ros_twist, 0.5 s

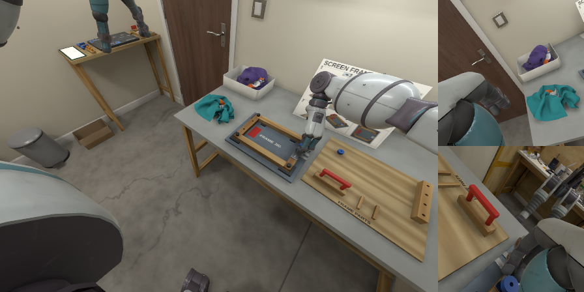R 757 -102 64, -1 3 -100, -99 -11 0, 26, tips 21 35 153, 34 81 155, 9 82 154. L 541 518 445, 0 0 -100, -100 0 0, 119, tips 21 13 152, 30 -130 154, 6 -130 154. Base. Camera 197 35 602, 55 29 -78, 46 -89 0

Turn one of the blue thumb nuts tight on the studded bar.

right_twist: {linear: {x: 0.001, y: 0.001, z: -0.002}, angular: {x: 0.00, y: 0.00, z: 0.19}}
right_gripper: {position: 0.020}
right_thumb: {thumb_x: 0.000, thumb_y: 0.004, thumb_z: 0.000}
right_index: {index_x: -0.001, index_y: -0.011, index_z: -0.002}
right_middle: {middle_x: 0.000, middle_y: -0.011, middle_z: 0.000}
left_twist: {linear: {x: 0.000, y: 0.000, z: 0.000}, angular: {x: 0.00, y: 0.00, z: 0.00}}
left_gripper: {position: 0.119}
left_thumb: {thumb_x: 0.000, thumb_y: 0.000, thumb_z: 0.000}
left_index: {index_x: 0.000, index_y: 0.000, index_z: 0.000}
left_middle: {middle_x: 0.000, middle_y: 0.000, middle_z: 0.000}
cmd_vel: {linear: {x: 0.000, y: 0.000}, angular: {z: 0.000}}
